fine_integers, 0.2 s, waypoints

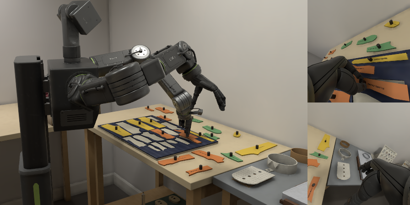R 457 -322 1121, 0 1 -100, 96 -29 0, 81, tips 13 -10 103, 18 89 104, 3 90 105, -11 90 102, -24 88 86. L 564 86 886, 0 0 -100, -52 -86 0, 4, tips 12 -24 105, 14 -45 106, 6 -36 60, -8 -34 54, -18 -33 49. Base. Camera -68 -1404 1432, 29 93 -24, 95 -30 0
45690,-32189,112127,-25224,-18624,-15,8060,1258,-1038,10328,1774,8902,10426,332,8964,10527,-1053,8992,10217,-2366,8786,8575,56449,8647,88560,-30247,8389,16,384,1238,-2432,10484,1363,-4509,10592,570,-3641,6019,-798,-3378,5438,-1788,-3323,4889,0,0,0

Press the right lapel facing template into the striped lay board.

45686,-32214,112122,-25232,-18631,-6,8060,1252,-1034,10329,1776,8898,10428,330,8961,10529,-1056,8989,10218,-2367,8783,8577,56414,8764,88597,-30242,8390,21,22,1282,-2877,10387,1388,-4393,10461,569,-3640,6010,-804,-3388,5476,-1810,-3317,4941,0,1,1
